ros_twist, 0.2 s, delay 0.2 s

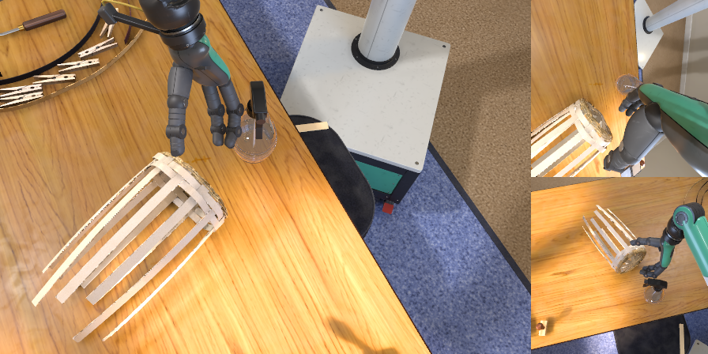R 703 -243 188, 74 26 -62, -67 34 -66, 98, tips 22 -2 153, 30 117 155, 6 117 155. Camera 1107 -51 949, -44 -9 -89, -31 95 6

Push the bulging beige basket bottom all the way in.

twist: {linear: {x: 0.048, y: 0.007, z: -0.063}, angular: {x: 0.00, y: 0.00, z: 0.00}}
gripper: {position: 0.094}
thumb: {thumb_x: 0.000, thumb_y: 0.020, thumb_z: 0.000}
index: {index_x: 0.000, index_y: -0.018, index_z: -0.001}
middle: {middle_x: -0.005, middle_y: -0.018, middle_z: 0.000}
